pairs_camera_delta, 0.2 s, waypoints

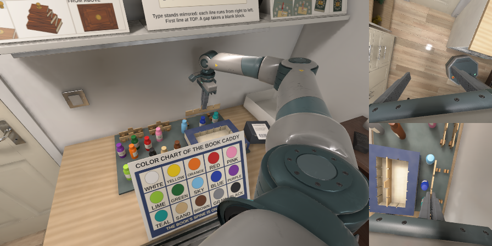R 106 -91 908, -1 71 71, -34 -67 66, 3. L -656 403 94, 0 74 67, 71 -47 53, 128. Base. Head -45 42. Camera 696, 0 -74 -67

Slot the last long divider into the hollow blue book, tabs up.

R: position x=+24 y=+38 z=-47 rotation rx=-2.6 ry=+0.4 rz=-0.4 grip=-3 | L: position x=+0 y=+0 z=+0 | base forward=+0 left=+0 turn_left=+0.0
